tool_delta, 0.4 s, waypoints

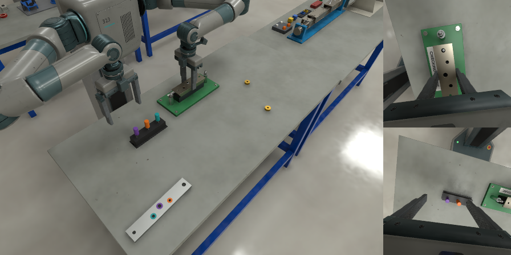R -254 674 676, 0 100 0, 63 0 78, 128. L -17 775 953, 0 100 0, 71 0 -70, 53. Base. Camera 843, 0 75 66, 100 0 0

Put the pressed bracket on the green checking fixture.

R500500500 L500500510500500500488 B500500500
